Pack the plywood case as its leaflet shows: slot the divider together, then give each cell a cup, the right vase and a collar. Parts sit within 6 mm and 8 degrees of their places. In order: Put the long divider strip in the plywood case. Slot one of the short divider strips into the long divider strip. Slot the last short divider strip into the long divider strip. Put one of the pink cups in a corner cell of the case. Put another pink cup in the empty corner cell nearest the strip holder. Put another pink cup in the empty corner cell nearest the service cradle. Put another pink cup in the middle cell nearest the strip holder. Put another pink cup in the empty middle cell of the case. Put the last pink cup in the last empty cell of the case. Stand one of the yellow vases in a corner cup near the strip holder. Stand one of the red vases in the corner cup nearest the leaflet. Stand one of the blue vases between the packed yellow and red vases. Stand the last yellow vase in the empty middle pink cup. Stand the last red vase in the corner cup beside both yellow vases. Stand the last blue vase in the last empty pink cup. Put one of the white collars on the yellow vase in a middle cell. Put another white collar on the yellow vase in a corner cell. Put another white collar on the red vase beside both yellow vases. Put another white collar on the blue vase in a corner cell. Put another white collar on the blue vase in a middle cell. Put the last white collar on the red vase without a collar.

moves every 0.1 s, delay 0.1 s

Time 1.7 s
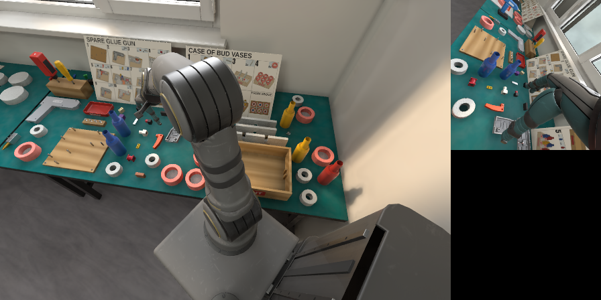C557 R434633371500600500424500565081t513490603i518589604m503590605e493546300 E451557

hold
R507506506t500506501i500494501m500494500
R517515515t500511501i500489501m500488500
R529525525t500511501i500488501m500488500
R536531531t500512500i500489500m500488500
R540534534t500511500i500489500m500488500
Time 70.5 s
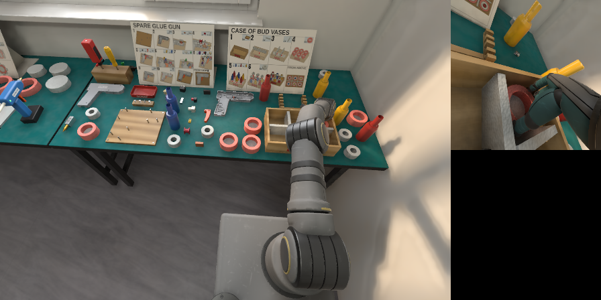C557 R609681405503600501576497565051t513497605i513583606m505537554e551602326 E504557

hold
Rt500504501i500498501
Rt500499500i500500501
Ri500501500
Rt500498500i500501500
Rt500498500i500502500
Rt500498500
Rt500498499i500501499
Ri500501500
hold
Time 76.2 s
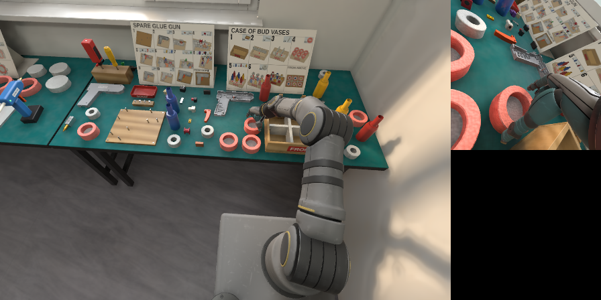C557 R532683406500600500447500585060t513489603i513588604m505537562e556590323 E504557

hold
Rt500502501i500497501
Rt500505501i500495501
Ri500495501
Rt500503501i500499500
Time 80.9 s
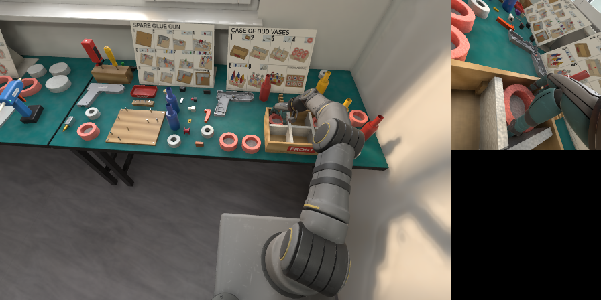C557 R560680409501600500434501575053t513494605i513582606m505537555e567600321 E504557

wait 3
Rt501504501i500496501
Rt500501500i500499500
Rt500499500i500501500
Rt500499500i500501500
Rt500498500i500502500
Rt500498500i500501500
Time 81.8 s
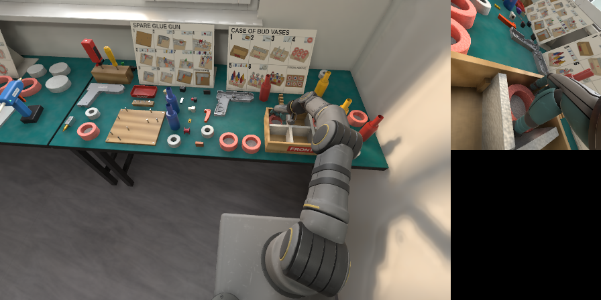C557 R560682409501600500434500575057t512491604i513585605m505537555e567600322 E504557

Ri500502499
hold
hold
Ri500503499
hold
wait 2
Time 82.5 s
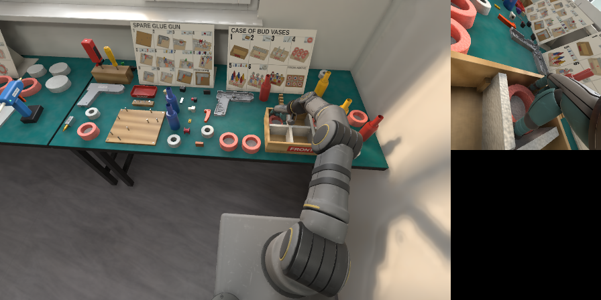C557 R560682409501600501434500575059t512490603i513587605m505537555e567601322 E504557

Ri500501500
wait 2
Ri500501500m500500502
Rt500499500m500500504
Ri500501500m500500505
Rm500500505
hold
Ri500501500m500500502
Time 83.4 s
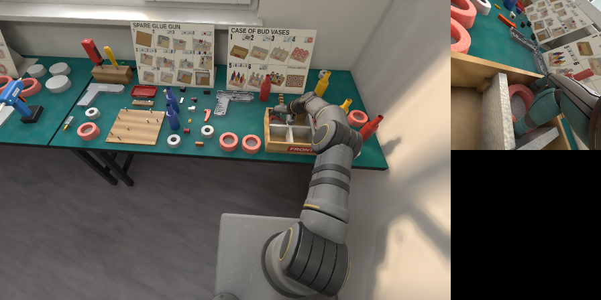C557 R560682409501600501434500575060t512490603i513588604m505537560e567601322 E504557

Rm500500501
Rm500500501
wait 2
R501492500
R501485500
R501485500
hold
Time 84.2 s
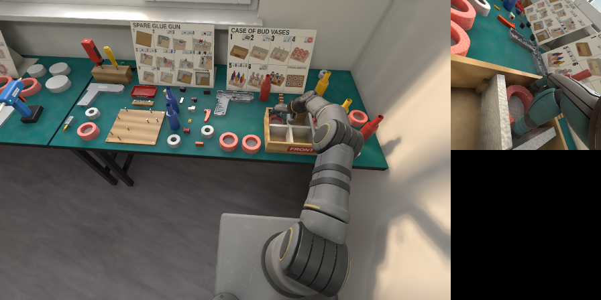C557 R560679409501600501434500575060t512490603i513588604m505537562e567598321 E504557

hold
hold
R500485500
R498470499
R492460493500497500500
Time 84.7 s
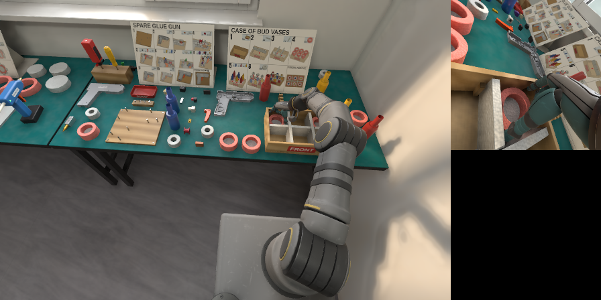C557 R560674409501600501434500575060t512490603i513588604m505537562e567595320 E504557

R482462486500494501500
R469475476499492501500
R458489467499491501500
R452500460499491500500
R452504457500491500500
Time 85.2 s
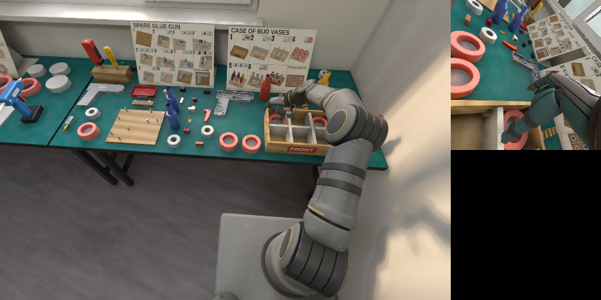C557 R546664398500600500427500568060t512490603i513588604m505537562e566579315 E504557

R454505454500491500500
R456507455499491501500
R467516463499491501500e499492495
R477524474499492501500
R489521487
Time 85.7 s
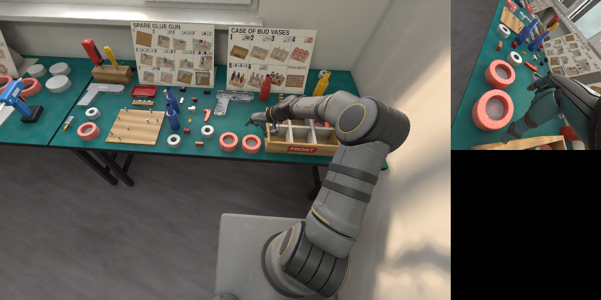C557 R530670382500600501419500558060t512490603i513588604m505537562e566572310 E504557

R495512494499497500500
hold
hold
R501500500
hold
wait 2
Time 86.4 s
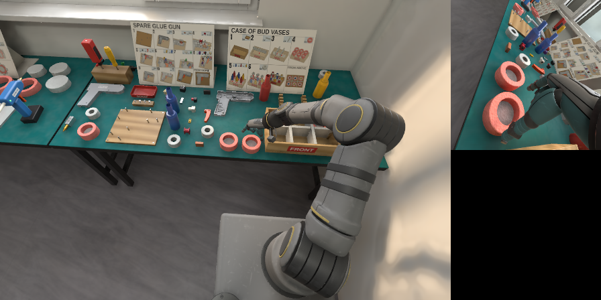C557 R529673380500600500417500556060t512490603i513588604m505537562e566574311 E504557

hold
R501499501
hold
R501500500
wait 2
R500510500
R500520500
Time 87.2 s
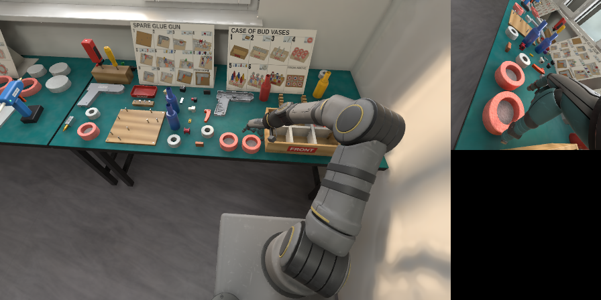C557 R529674380500600500417500556060t512490603i513588604m505537562e566574312 E504557

R500524500
R500521500
R501517500
R501514500
R501510500
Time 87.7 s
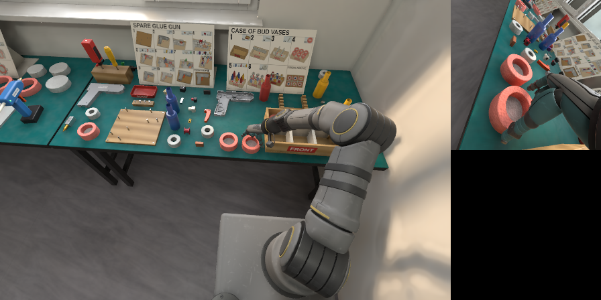C557 R529683380500600500417500556060t512490603i513588604m505537562e568581315 E504557

hold
hold
Rt500502501i500497501
Rt500504501i500495501
Rt500505501i500495501
Rt500503501i500499500
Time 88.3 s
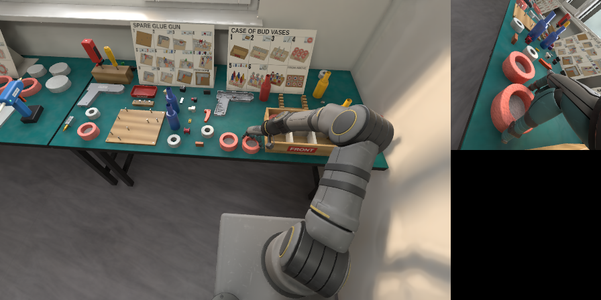C557 R529684380500600500417500556058t512490603i513585605m505537562e568581315 E504557

Rt501508503i500497501m500500499
Rt501510503i500496501m500500497
hold
Rt500507502i500495501m500500497
Ri500494501m500500497
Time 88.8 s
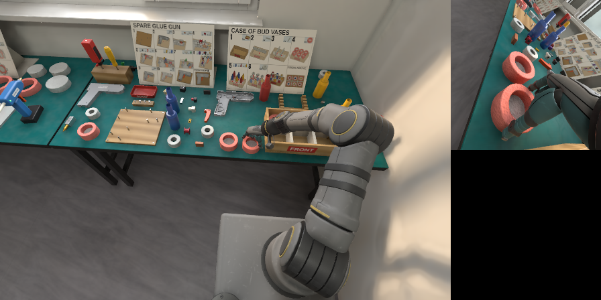C557 R529684380500600500417500556054t513493604i513584605m505537559e568581315 E504557

hold
hold
R500487500m500500497
R500473500
R500456500500502500500t499508502i500493502
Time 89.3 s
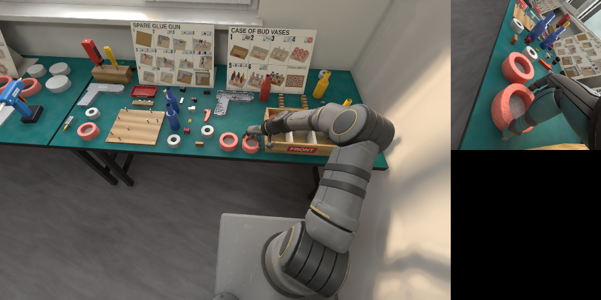C557 R529680380500600500417500556054t513493604i513583605m505537555e568579314 E504557

R500446500500504500500
R500438500500509500500
R500434500500514500500
R500432500500518500500
R500431500500519501500
